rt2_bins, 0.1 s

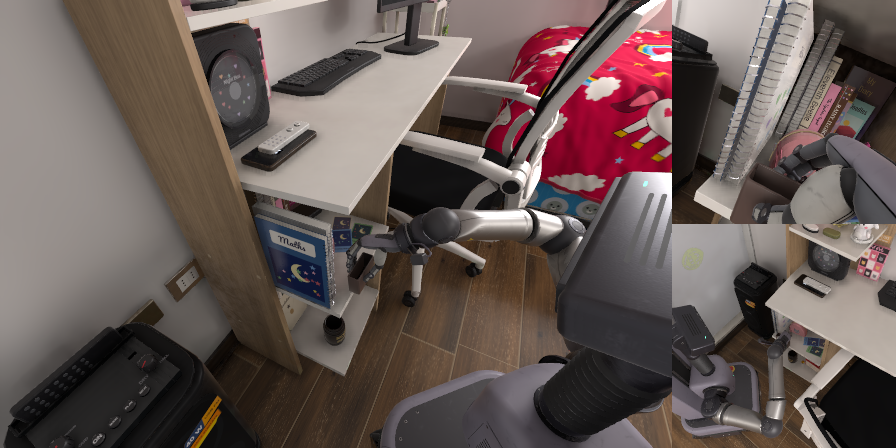R 407 154 375, -15 49 -86, 76 61 22, 25, tips 13 19 105, 18 56 105, 3 56 105, -11 56 102. Camera 12 315 903, 71 -21 -67, -31 -95 -3

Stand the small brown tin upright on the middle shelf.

0 138 130 125 131 128 135 223 128 128 128 128 128 128 128 128 128 128 128 128
